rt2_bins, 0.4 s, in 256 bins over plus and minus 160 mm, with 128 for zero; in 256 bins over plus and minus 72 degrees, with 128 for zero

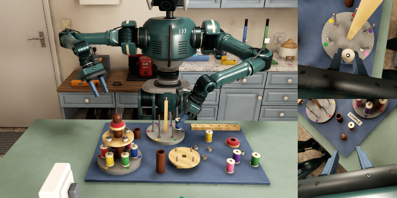R 382 -313 190, 27 39 -88, 82 -57 0, 45. L 446 31 76, 0 -50 -87, -100 0 0, 27. Base. Camera 1435 -66 643, -91 -3 -42, -3 100 -1

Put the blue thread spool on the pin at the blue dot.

0 128 128 128 128 128 128 150 128 128 119 128 128 128 253 128 128 128
